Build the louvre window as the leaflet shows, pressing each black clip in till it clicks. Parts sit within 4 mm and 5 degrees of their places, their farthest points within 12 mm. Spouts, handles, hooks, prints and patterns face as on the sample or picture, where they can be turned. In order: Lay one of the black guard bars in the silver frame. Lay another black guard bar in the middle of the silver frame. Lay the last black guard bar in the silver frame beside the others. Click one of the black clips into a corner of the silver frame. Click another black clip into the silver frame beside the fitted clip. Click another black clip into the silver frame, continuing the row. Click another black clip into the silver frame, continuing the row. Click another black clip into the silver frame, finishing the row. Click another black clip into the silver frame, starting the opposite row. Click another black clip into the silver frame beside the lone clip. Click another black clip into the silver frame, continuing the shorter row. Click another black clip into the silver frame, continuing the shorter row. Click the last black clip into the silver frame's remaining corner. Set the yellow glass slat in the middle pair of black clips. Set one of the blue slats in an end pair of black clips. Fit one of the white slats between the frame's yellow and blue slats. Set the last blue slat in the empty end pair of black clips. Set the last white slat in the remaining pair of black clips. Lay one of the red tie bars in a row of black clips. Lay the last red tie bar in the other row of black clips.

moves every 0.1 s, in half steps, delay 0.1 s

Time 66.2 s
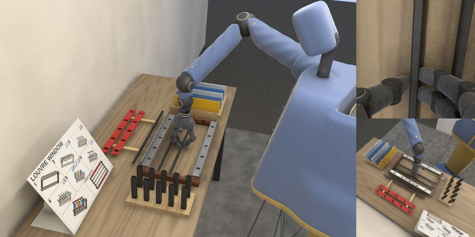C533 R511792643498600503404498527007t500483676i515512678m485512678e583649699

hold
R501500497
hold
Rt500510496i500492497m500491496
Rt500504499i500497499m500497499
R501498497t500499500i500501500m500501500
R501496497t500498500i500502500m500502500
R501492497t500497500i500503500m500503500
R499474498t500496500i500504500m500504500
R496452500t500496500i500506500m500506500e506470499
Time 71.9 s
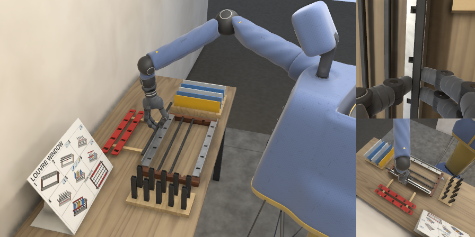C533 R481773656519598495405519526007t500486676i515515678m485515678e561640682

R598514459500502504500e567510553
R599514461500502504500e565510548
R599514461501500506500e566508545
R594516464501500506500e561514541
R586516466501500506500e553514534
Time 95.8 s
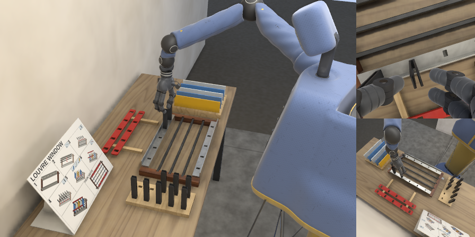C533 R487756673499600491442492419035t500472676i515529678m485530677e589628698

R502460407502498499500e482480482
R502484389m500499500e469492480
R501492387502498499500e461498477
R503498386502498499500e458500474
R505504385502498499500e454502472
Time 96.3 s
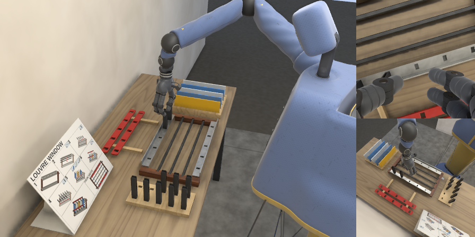C533 R487746649499600493443494418034t500471677i515528678m485528678e584621693

R505504385502496499500
R503504386
R503506386502498499500
R503504386e443506459
R505506385502498499500e443502455
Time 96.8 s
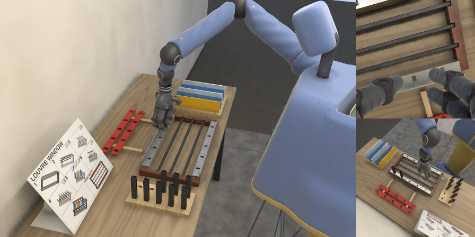C533 R488748620500600496445496417034t500471677i515528678m485528678e571621684

R503504386e442506451
R503506386502498499500e441510449
R501504387e441510445
R503506386502496499500e442508442
R505506385e441508436
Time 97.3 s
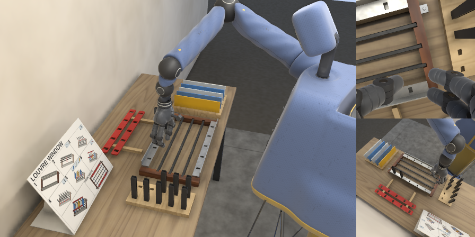C533 R488749594500600497446498416034t500471677i515528678m485528678e555621670

R504506388503496501500
R503508391
R503512400
R503516413500500500500
R503524440
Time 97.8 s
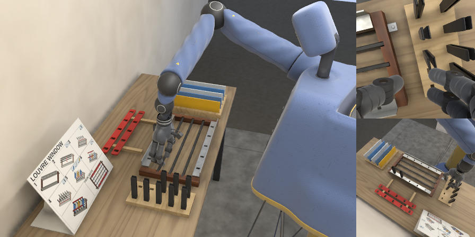C533 R489752564500600499448499415034t500471677i515528678m485528678e540624652

R503528465e478520475
R500520487
hold
hold
hold
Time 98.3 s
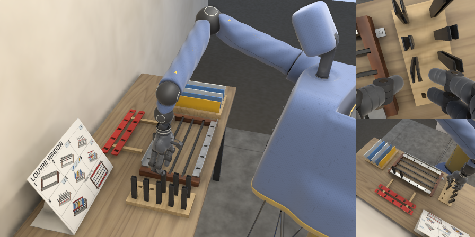C533 R489757557500600499448500415034t500471677i515528678m485528678e534627646

R502510499t500504500i500496500m500496500
R502524499t500505500m500495500
R501538497t500505500i500495500m500495500
R501542497t500505500i500495500m500495500
R502536499t500505500i500495500m500495500
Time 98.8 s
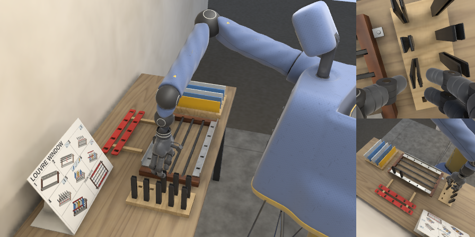C533 R489761557500600499448499415025t500476677i515524678m485524678e533631646

R502526499t500505500i500495500m500495500
R501518497t500505500i500495500m500495500
R501510497t500505500i500495500m500495500
R501504497t500505500i500495500m500495500
Rt500501500i500499500m500495500
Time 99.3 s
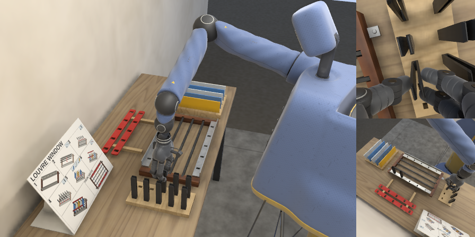C533 R489769557500600499448499415010t500484677i515516678m485516678e532636646

Rt500499500m500495500
Rm500495500
Rm500494500
Rt500507497i500496498m500497498
Rt500516494i500489496m500491495
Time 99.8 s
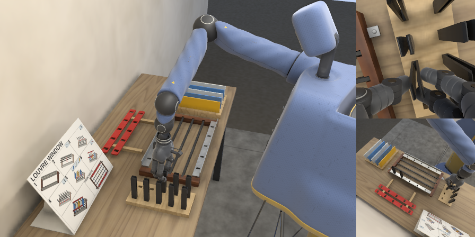C533 R489769557500600499448499415007t500483677i515516678m485509679e532636646

Rt500521491i500484494m500487493
R501494497t500521489i500481492m500486493
R501474497t500520490e504482500
R500452504t500520490i500479492e513466507
R497436533i500479491m500488495e529454526
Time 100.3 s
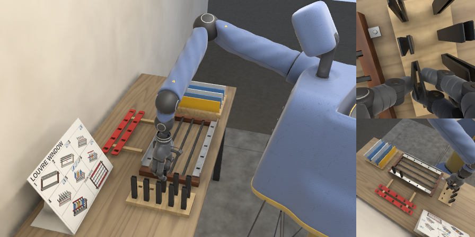C533 R489767557500600499448499415000t500488675i515516678m485506676e532635646

R495436565
R493452593t500521489i500478490m500488494
R492472607497502499500t500520490i500479491m500489495
R490486613497504499500e559494578
R490492613497504499500e559496573
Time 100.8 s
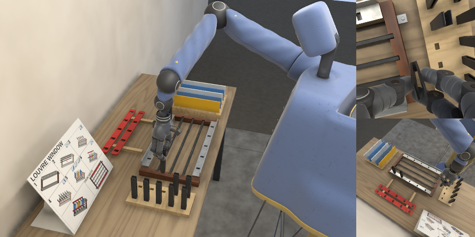C533 R487754579500600498447498415000t500488675i515515678m485505676e544626659

R490496608497504499500e556502566
R491500610498504501500e556504561
R489500611498504501500e556504557
R489500611e554506553
R489500611498502501500e548508545
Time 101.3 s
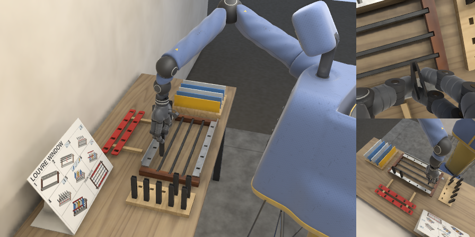C533 R485754608500600495444496417000t500488676i515515678m485505676e559625676

R491500610498504501500e549506544
R489500611
R491498610500504500500
R491498610
R491500601498502501500i500478490m500490496e531508525
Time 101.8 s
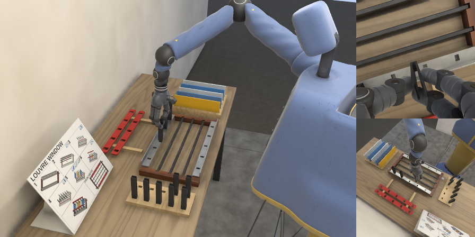C533 R482755638500600493442494419000t500488675i515515678m485505676e572626687

R491506572
R497512542
R498510514t500521489i500477489m500489495
Rt500520490i500478490m500490495
hold
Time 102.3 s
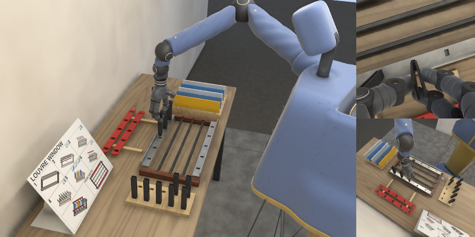C533 R481757652499600491442493419000t500488675i515515678m485506676e577628691

hold
hold
R501496497500502500500
R501502497
R502514495502500499500
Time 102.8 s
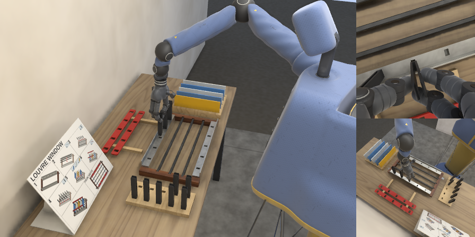C533 R481757652499600492441493420000t500488676i515515678m485505676e577628691

R502520495m500491496
R500518496
R500514500
R502516499
R501518497
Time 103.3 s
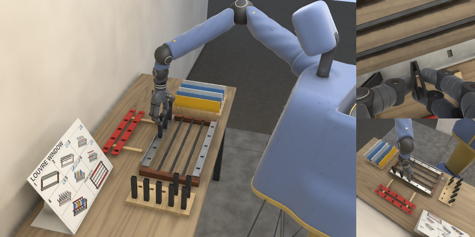C533 R481762652500600492441494419000t500488676i515515678m485506676e576631691

R500522496i500477489
R501522497e492512497
R502530499t500522489i500475488m500489495e493518499
R502532499t500525486i500476490m500483491
R501530497t500528484i500474489m500481489
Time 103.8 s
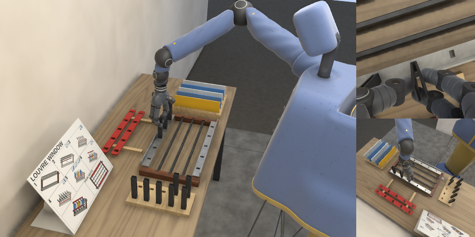C533 R481765652499600492441493419000t500489674i515516677m485505676e575632691

R501522497m500481490
R502506495
R502500495
R502500495
hold
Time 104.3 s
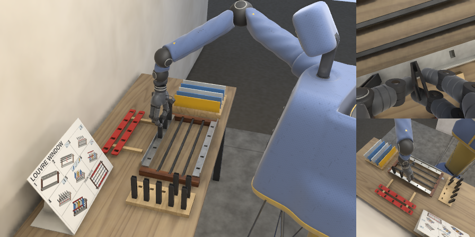C533 R481765652500600492441493419000t500489674i515516677m485504675e575633691

hold
R500498496t500514493i500486495m500491495
Rt500500499i500499500m500499500
R500496496t500499500i500501500m500501500
Rt500498500i500503500m500503500
R503496496t500498500i500504500m500504500
R503490496t500492500i500508500m500514500
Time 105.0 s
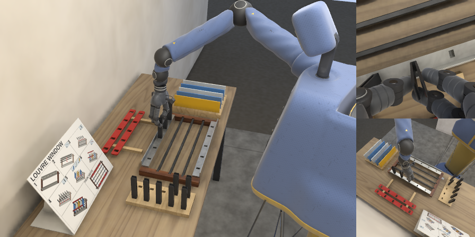C533 R481765652500600492441494419003t500486675i515518677m485506676e575632691

R503470496t500484501i500511500m500523501
R502448495t500487502i500507501m500523502
R503424483t500493502i500503501m500511502e510456493
R505414466m500502501e507448487
R513432433502500499500
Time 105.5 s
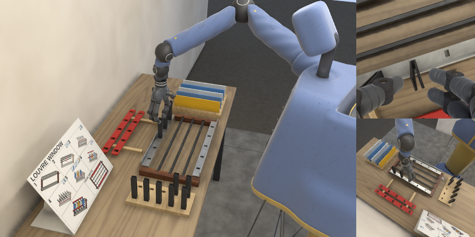C533 R481756651499600492441493419035t500471677i515528678m485530678e578627691

R522464401502498499500m500498500
R525488386502498499500
R524496384502496499500e463496472
R525504382502496499500e455496464
R527506381502496499500
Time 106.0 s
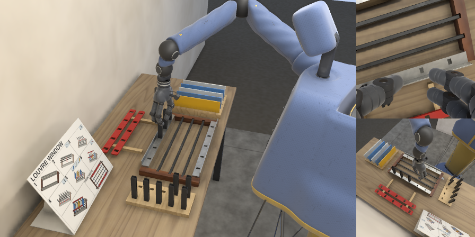C533 R486746628499600494442495418034t500471677i515528678m485528678e573620686

R528508383502498499500
R526506384502498499500
R524506384502496499500e448504455
R525508382e444504448
R525508382502496499500e442508444
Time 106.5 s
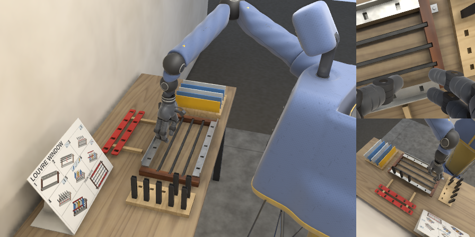C533 R493748598500600497445497417034t500471677i515528678m485528678e560620675

R526508384502496499500e441512440
R526510384502496499500e440512434
R526512388502496499500e442510431
R524514396e448512432
R519514410
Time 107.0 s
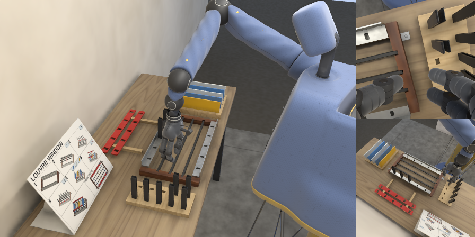C533 R499751568501600499448500415034t500471677i515528678m485528678e544621657

R514522435
R510530461
R505522484
R502508495
hold
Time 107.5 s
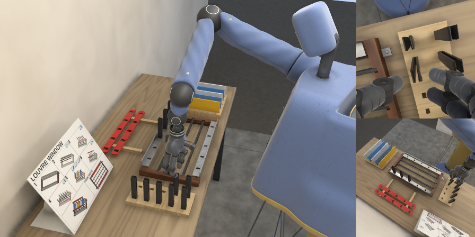C533 R502757554501600499448500415034t500471677i515528678m485528678e535626647

hold
R501510497t500506499i500494499m500496500
R499526498
R499538498t500506500i500495500m500496500
R499542498t500505500i500496500m500496500
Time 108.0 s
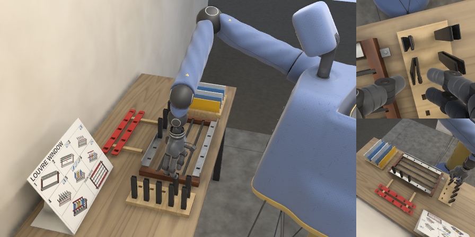C533 R502760554501600499448500415027t500475676i515524678m485525678e535628647

R501536497t500505500i500496500m500496500
R502528499t500505500i500495500m500496500
R502518499t500505500i500496500m500496500e496510497
R501510497t500505500i500496500m500496500
R501502497t500505500i500495500m500496500
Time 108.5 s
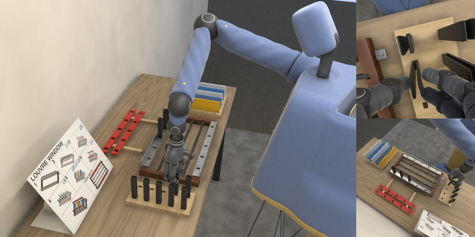C533 R502768554501600499448500415015t500482677i515518678m485520678e532635646

Rt500499500i500501500m500496500
Rt500499500i500501500m500496500
Rm500495500
R501500497m500495500
Rm500495500
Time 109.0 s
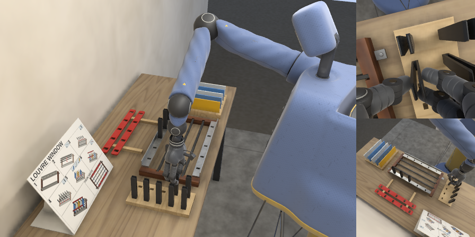C533 R502769554501600499448499415009t500484677i515518678m485513678e532634646

Rm500495500
R501500497t500507497i500495498m500496498
Rt500517493i500487495m500490495
Rt500520491i500484494m500487494
R501498497t500521490i500481493m500486494
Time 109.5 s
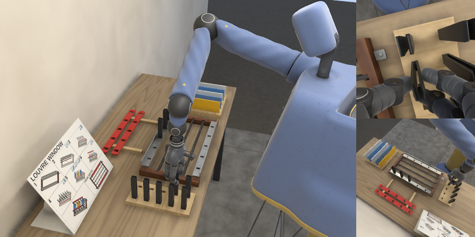C533 R502769554501600499448499415002t500487676i515516678m485507677e532635646

Ri500480492m500488494
Rt500521489i500479491m500488494
Rt500522489i500478491m500488494
R501484497m500487494
R501462497t500523488i500477490
R493444517m500487493
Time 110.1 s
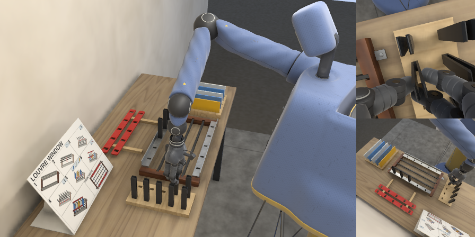C533 R502767554501600499448499415000t500489675i515516678m485504676e533634646

R481442552t500524487i500476489m500486493
R469452585497502499500t500525486i500474488m500485492e553466565
R463468604497504499500t500526485
R463482608497504499500i500473488m500484492
R462488607498504501500t500527485i500472487
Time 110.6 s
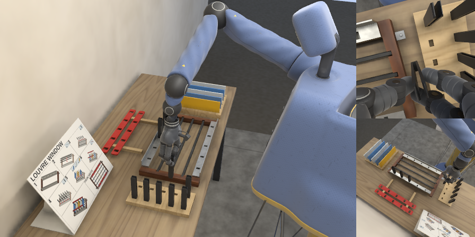C533 R496756572501600497446498416000t500489675i515517678m485504676e543625658

R459490606498504501500e551498561
R459490606498504501500t500528484i500471487e549494553
R462490607498504501500i500471486e547498548
R462490607498504501500e542504544
R462490607498504501500e540502540
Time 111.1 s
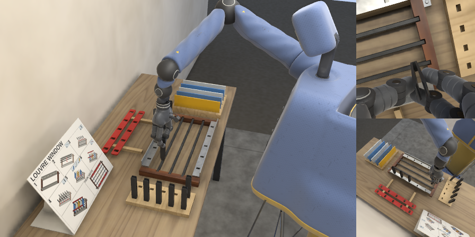C533 R486754601500600494444495418000t500490675i515517678m485503675e556625673

R461490605498504501500e535504534
R464494597498504501500e527506527
R468498583
R476508559
R487520536
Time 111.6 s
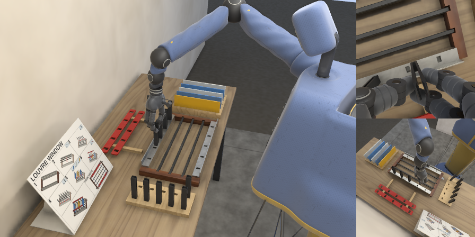C533 R477753626500600492441493419000t500490675i515517678m485502675e565625681

R495522516
R498510505
Rt500527484i500470485m500487493
hold
hold
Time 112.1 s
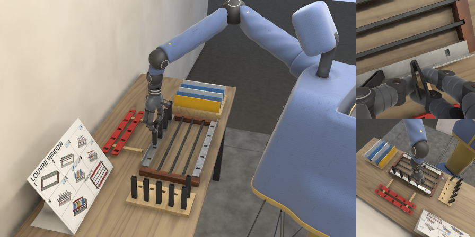C533 R475757630500600492441494419000t500490675i515517678m485502675e565628682

R500498496
hold
R500496496
R500496496
hold
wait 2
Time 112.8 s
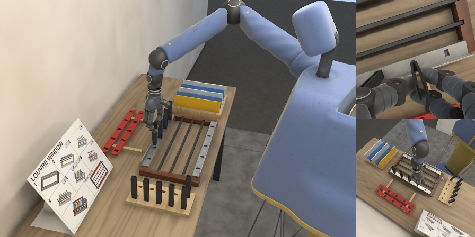C533 R475757630500600492441494419000t500490675i515517678m485502675e565628682

R500512500498500501500
R499524503496502500500i500469484m500488494
R499526503
R500518500
R501516497
R501516497e495510498
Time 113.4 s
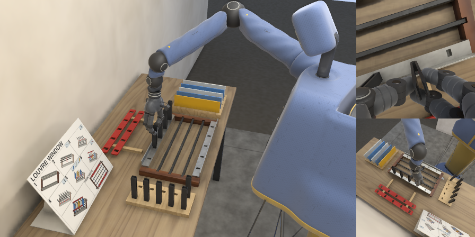C533 R475762631500600490441492420000t500490675i515517678m485502675e565632684

R501518497
R501520497
R501526497
R501532497t500527484i500474489m500483490
R501532497
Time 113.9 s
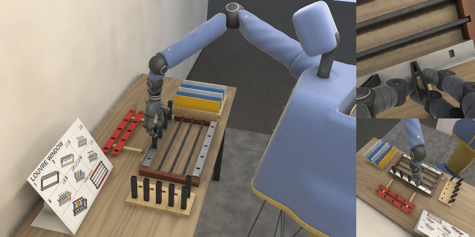C533 R475765631499600490441492420000t500490674i515517677m485502675e564634684

R500528496
R500516496
R500504496
R500502496
R500502496
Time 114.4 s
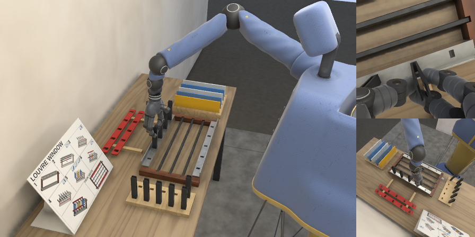C533 R475766631500599490441491420000t500491674i515518677m485501674e565634684

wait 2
R500502496t500514493i500486495m500492496
R500500496t500500499i500499500m500499500
R500498496t500499500i500501500m500501500
Rt500498500i500503500m500503500
R500496496t500498500i500504500m500504500
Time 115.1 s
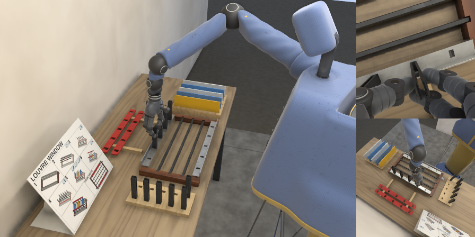C533 R475765631500600490441492420000t500488674i515519678m485502675e565634684

R502492495t500491500i500508500m500515501
R502474495t500483501i500511500m500526502
R503452496t500486502i500507501m500527503e508472498
R502424495i500501500m500513502e513454495
R506408486t500498501i500498500m500503501e514446493
